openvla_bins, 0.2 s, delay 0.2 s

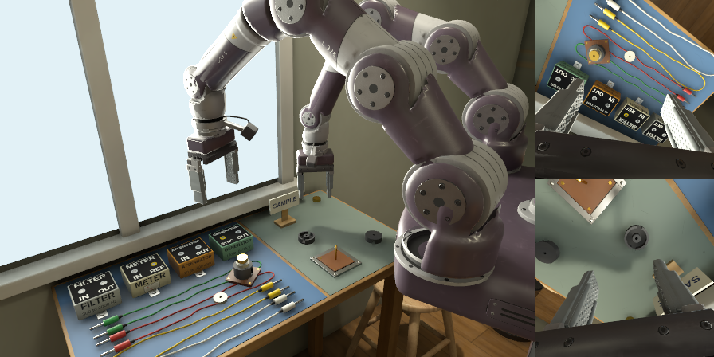R 132 39 1141, 5 90 42, -100 4 3, 67. L -107 18 862, 5 90 42, -56 38 -74, 94. Camera 675, -3 -91 -42

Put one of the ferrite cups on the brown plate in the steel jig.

124 156 139 128 158 141 182 128 128 128 128 128 128 255
